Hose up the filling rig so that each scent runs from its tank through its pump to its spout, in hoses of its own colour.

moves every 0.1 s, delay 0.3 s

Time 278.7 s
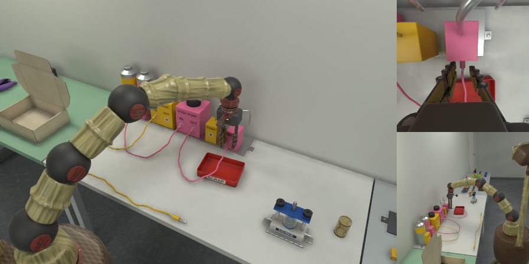C539 R528721505504600506589499454033e444623435

R487489479509511491500
R487491480510511490500
R486492480510511491500
R485493479510512492500
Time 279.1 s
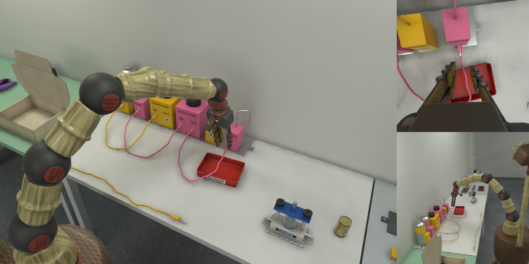C539 R522712495518597516581494442033e431608423

R485494477511513493500
R484495476511513495500
R483495474510514497500
R482495472510514498500
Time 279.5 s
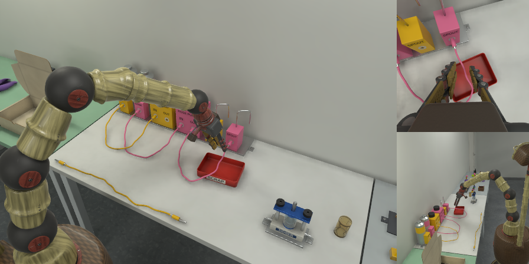C539 R516709486535590526569494428033e417598411

R481496471510515500500
R480497470509515502500
R480498470509515503500
R480499469508516505500
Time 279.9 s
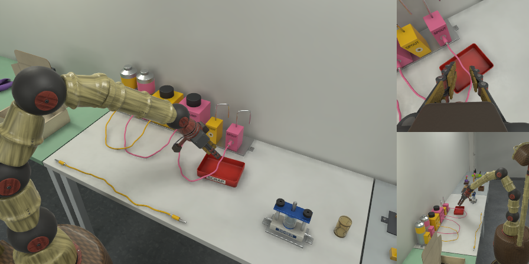C539 R509707475546583532553504415033e405593401

R480499468507516506500
R480499469506515507500
R480500469505515508500
R481501470503515509500
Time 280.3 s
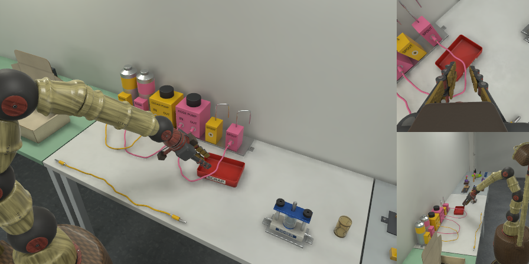C539 R502707464550580533534516407033e394590393

R482501471502515511500
R482501472501515512500
R483502474499514512500
R484503476497513513500
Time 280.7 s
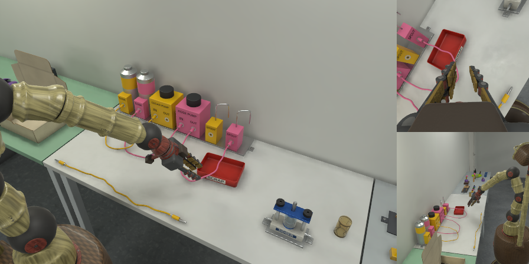C539 R492707449548583528507528404033e385589386

R485503478496512514500
R487503479495512514500
R487503479494512513500
R487504480493511513500
